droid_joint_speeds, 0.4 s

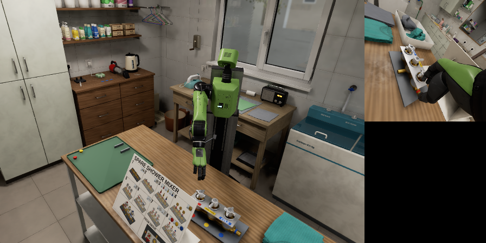R joints 63 -7 60 -86 -5, 737 -76 990, 0 0 -100, 98 17 0, 32, tips 15 23 124, 24 70 125, 6 71 125, -10 40 66. Torso joints 637. Base. Camera 1661 -21 1775, -87 -15 -47, -19 98 3

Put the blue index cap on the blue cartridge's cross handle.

[-0.25, 0.27, 0.56, -0.30, 0.20, 0.67, 0.000, 0.000, 0.000, 0.000, 0.000, 0.000, 0.000, 0.000, 0.000, 0.000, 0.000, 0.000, 0.000, 0.000, 0.000, 0.000]
